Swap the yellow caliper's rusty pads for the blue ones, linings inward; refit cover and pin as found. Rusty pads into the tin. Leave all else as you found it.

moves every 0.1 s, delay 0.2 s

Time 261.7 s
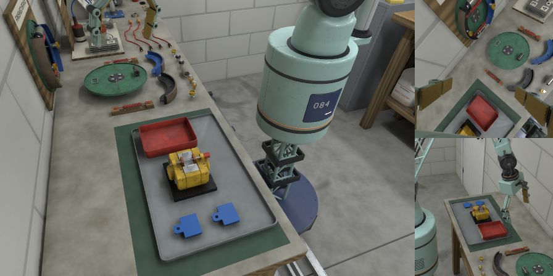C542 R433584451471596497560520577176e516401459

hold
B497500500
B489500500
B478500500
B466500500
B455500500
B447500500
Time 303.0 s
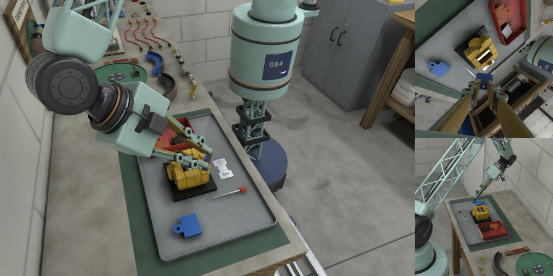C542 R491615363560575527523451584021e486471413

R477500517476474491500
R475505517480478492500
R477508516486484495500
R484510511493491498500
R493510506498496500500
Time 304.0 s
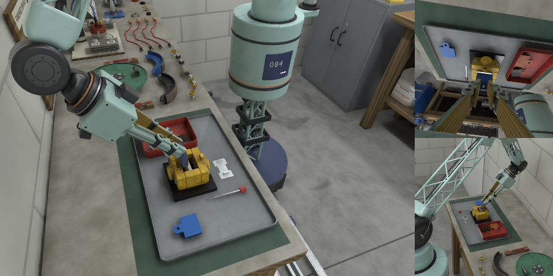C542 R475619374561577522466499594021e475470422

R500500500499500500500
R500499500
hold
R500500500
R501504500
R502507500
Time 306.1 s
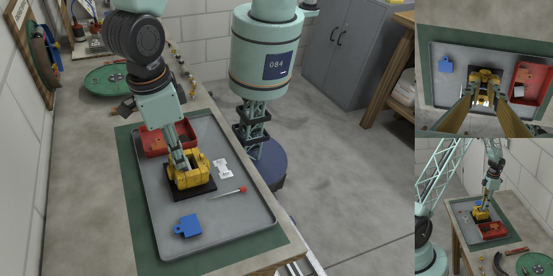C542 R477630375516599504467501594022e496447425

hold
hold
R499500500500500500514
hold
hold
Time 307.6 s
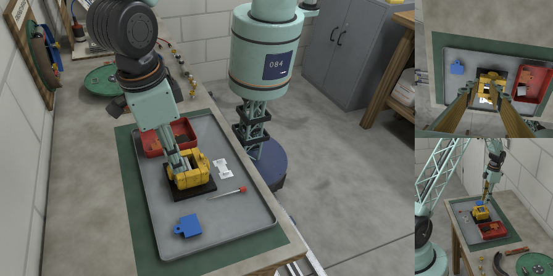C542 R476622363519598507467500594036e497449423

R496521458503500486500
R497524461502501488500
R498527466501501490500
R499527473500501493500
R501523483499501496500
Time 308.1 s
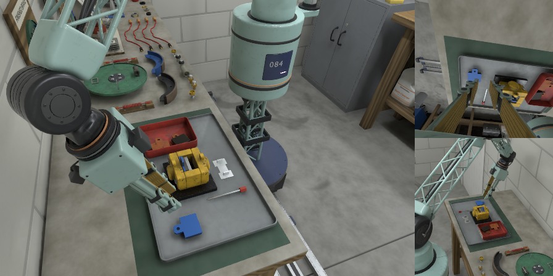C542 R473630340541590517466497594036e486482407

R502518491
R502511497
R501506499498501500500
hold
hold
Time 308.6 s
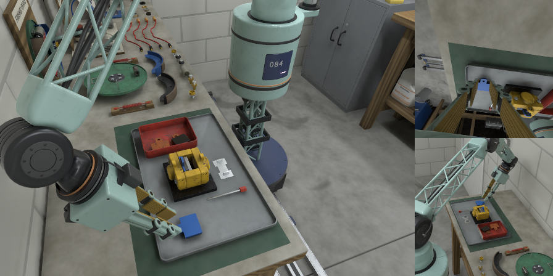C542 R474640332547587518466499594036e483500401

hold
R502506501
R504511501
R505516501
R504515501
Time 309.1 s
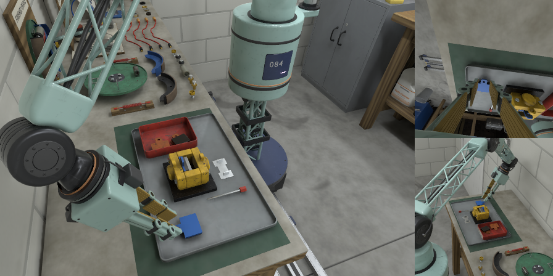C542 R474641332547587517467500594036e483499401

R502510501
R501505501
hold
hold
hold
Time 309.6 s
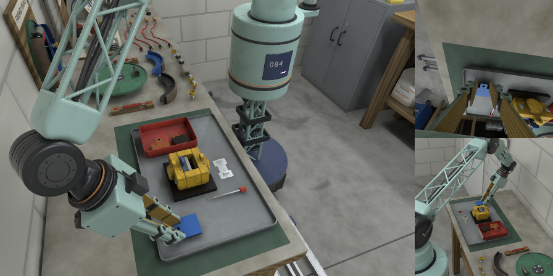C542 R476647333547587517467500594036e483502400

R500500500500500500464
hold
hold
hold
hold
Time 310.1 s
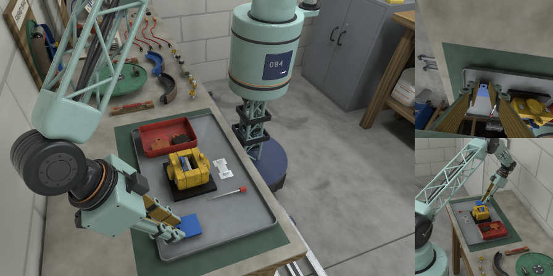C542 R476647333547587517467500594023e483502400

hold
R500497500
R500491500
R501479503503500504500
R504466507507500512500
R507460510513500522500
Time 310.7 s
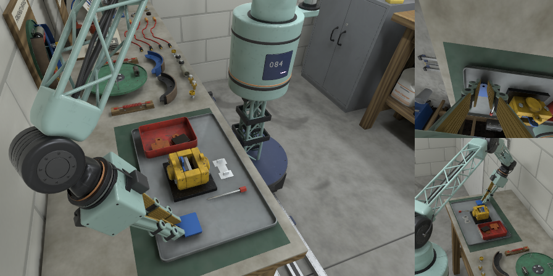C542 R475645333547587517467500594021e483501401

R510461513518501533500
R511468514519501540500
R512473514517500544500
R512478514512499544500
R512482514507497544500
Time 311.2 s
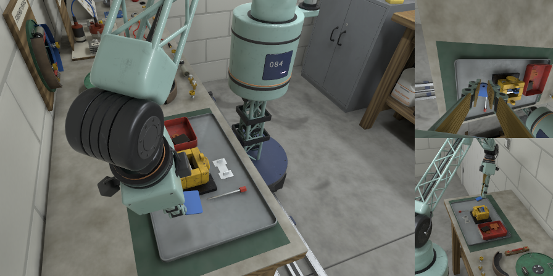C542 R479628340505593536479466592021e505480398

R511484516503495543500
R511485516499492541500
R510487518496489537500
R510488520493486533500
R509488522490484527500
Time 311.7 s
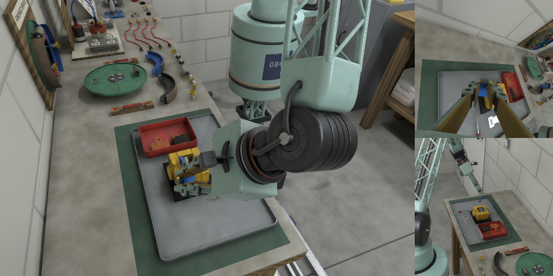C542 R484620348440571538504456590021e541471393

R508490523489483521500
R507491524488484515500
R506492526487484510500
R505493529487485504500
R505495532486486498500
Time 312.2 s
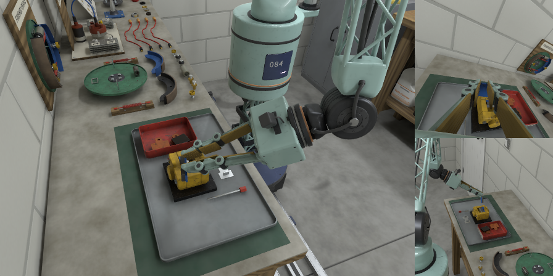C542 R488615359411545502490476597021e562465395

R505499534488490494500
R505504536492493492500
R504509530496497493500
R502512519499499495500
R501512508
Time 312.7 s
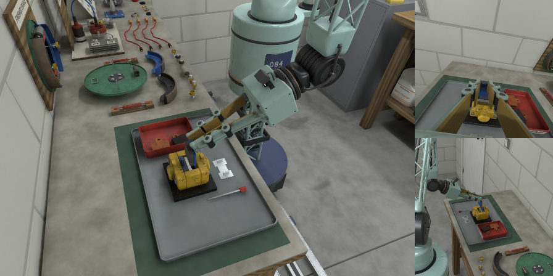C542 R491614376417547472467499594021e562456401

R500508502
R500503500501501500500
hold
R500500500
hold
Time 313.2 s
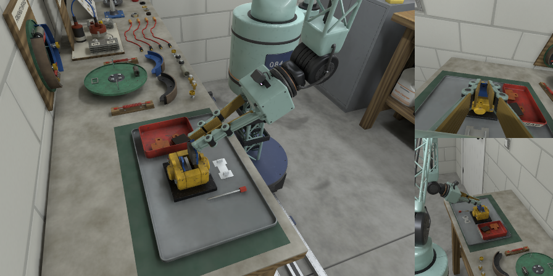C542 R491618380418550472467499595021e561458400

hold
R499503500
R498506500500500501500
R499509499
R500509499
R501507500500499498500
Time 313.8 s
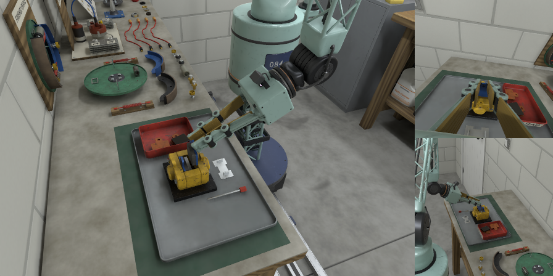C542 R491619380418550472467499594021e561459399

R501505501502499494500
R500505501504500489500
R499506500505500485500
R498509499506500482500
R497509500506499481500
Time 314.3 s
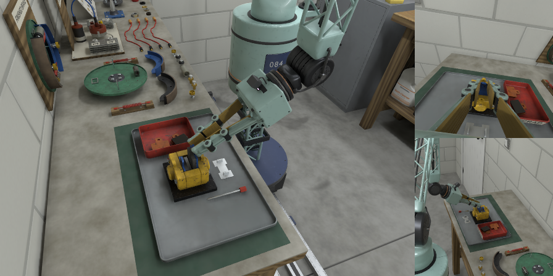C542 R491623380421555473467499594021e558459400

R497510500506499481500
R497509500506500481500
R498508499505500484500
R499506499504500487500
R499503500501499492500
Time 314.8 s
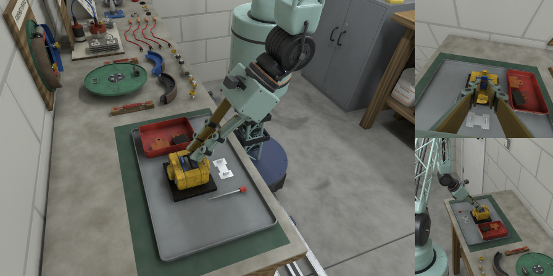C542 R490628379441578480467499594021e542445411

R499501501501499495500
R500500500
hold
hold
R500500500500500500540
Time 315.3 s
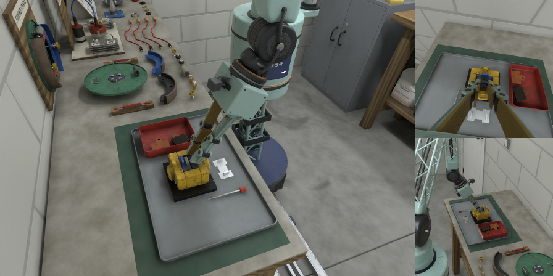C542 R489630379452586484466499594021e535441415

R500500500500500500540
R500500500500500499540
R500500500500500500540
R499500500500500500540
R500500500500500500530
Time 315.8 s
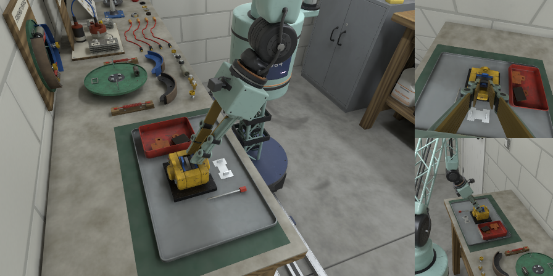C542 R490630379452586484466499594030e535441415

R500500500
hold
R500495500
R500485500
R506482502
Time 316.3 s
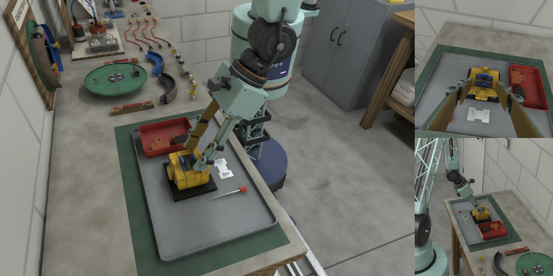C542 R489630379452586484466499594074e535441415

R518489506499500502500
R532503511498500505500
R543516515497500509500
R544525515497501510500
R537530513497501509500
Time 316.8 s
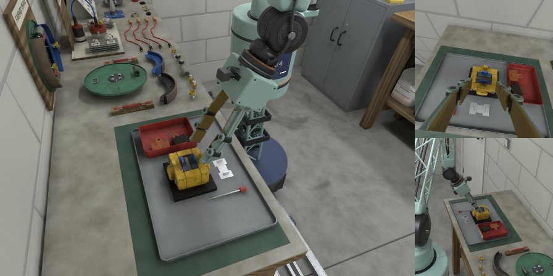C542 R496625381450585482466500594074e542437418

R525527509498501506500
R512521505499500503500
R503514501
R499508500
R499504500
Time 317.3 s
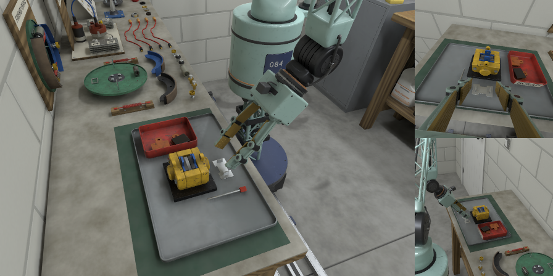C542 R512637387439576478467501594074e563455402

hold
hold
hold
R498505499
R496511498
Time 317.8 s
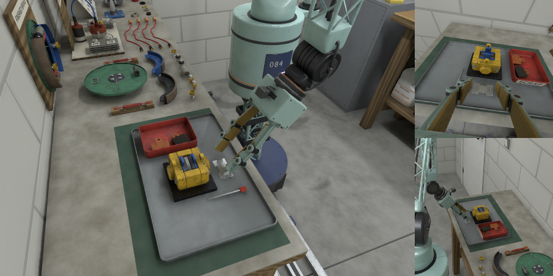C542 R511640387439577478467500594074e563457401

R495516498
R495515499
R497510499500500500500
hold
R500501500
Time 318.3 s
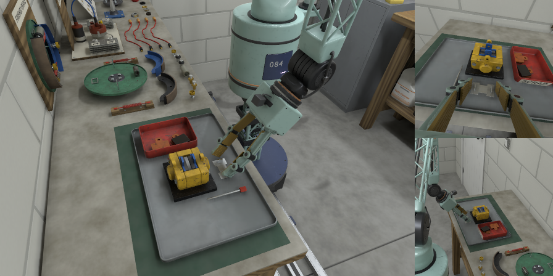C542 R509646386439577479467500594074e561462397

hold
R500501500
hold
hold
hold
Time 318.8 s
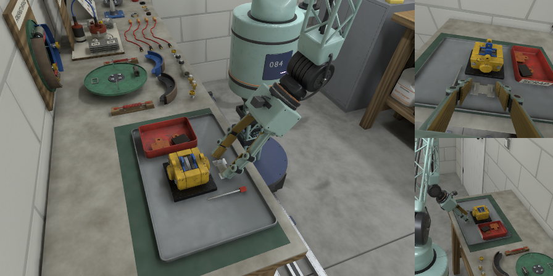C542 R509646386439577479467500594074e560464396

R500500500500500500460
R500500500500500500460
R500500500500500500460
hold
R500500500500500500460
R500500500500500500490
R500497500500500500490
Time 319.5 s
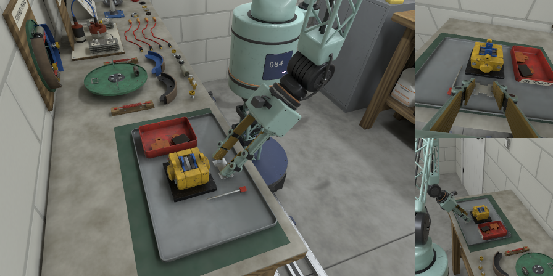C542 R509646386439577479467500594055e561464396

R500491500500500500490
R499478500499500501500
R497463499499500504500
R491452497498500509500
R483448494496501514500
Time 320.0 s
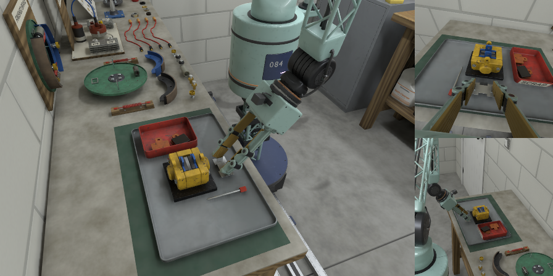C542 R509642386439576478467501594055e561460399

R472454490494501518500
R463463486493501519500
R459479484494500518500
R461496485496500514500
R471509489497500509500
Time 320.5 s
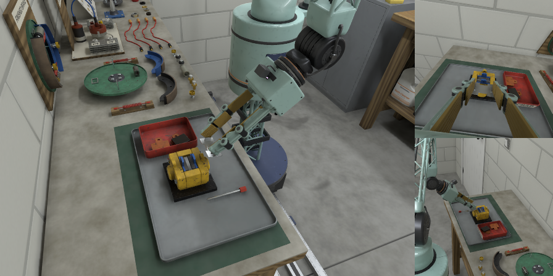C542 R499619382426561474467500594055e562449406

R483514494498500505500
R493512498
R498508500
R499504500
hold
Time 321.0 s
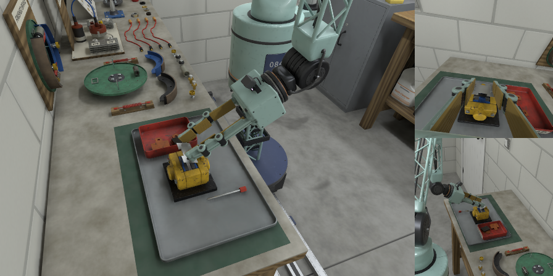C542 R486621378418550472467500595055e555461398

hold
hold
R501503501
R502507501
R503510501
R502511501501500498500
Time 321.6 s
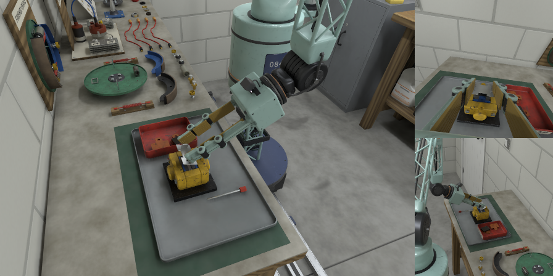C542 R486623378418550472467500594055e555462397

R500510500503500493500
R497508499504500487500
R495506498506500482500
R494504498506499480500
R495502498506499482500
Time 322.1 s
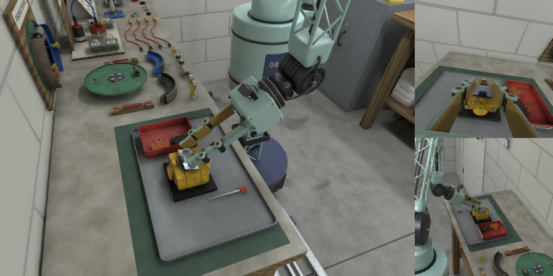C542 R486628378422556474468499595055e553462398

R496501499504499486500
R498501499502499491500
hold
hold
hold
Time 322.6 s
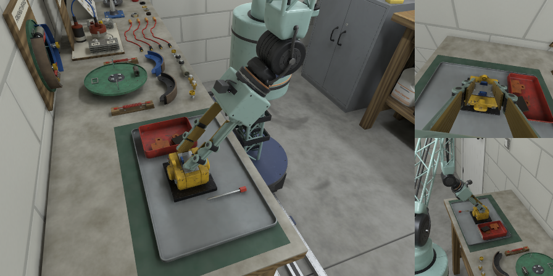C542 R484629377439576479467500594055e539448409

R500501500500500500512
hold
hold
hold
R500498500
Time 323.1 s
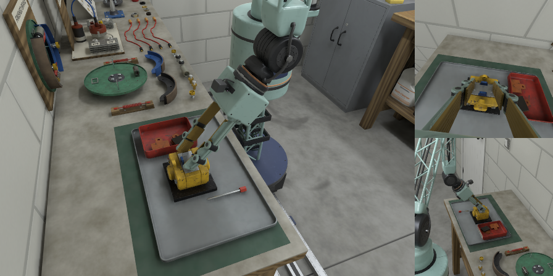C542 R484629377440577479466500594063e538447410

R500490500
R502481500
R513478497
R527483493
R540494489501501500500
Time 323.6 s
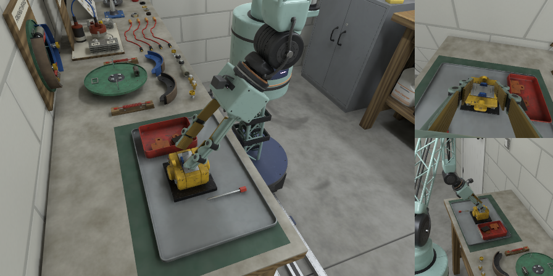C542 R484626377440577478466500594067e538444413

R548503488501502499500
R550512487
R550518488501501498500
R547523487501501498500
R543527489
